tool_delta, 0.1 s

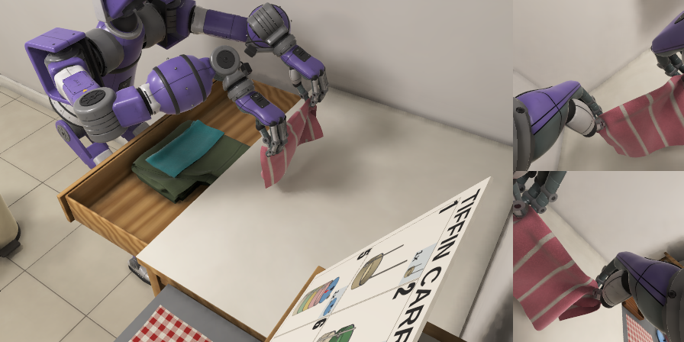R 14 733 870, 5 97 -23, 83 -17 -53, 0, tips 17 46 121, 21 60 125, 3 59 124, -13 55 122. L 115 704 1015, 16 98 -7, -81 18 56, 0, tips 16 -43 122, 21 -57 125, 5 -55 125, -13 -51 122. Base. Camera 1744, -2 68 73, 100 3 0

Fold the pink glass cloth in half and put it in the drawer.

R502500499500512502500t502519490i500484494m501493497r500500500 L501497482500495501500t501490496i499507497m500504498r500499500 B500500500
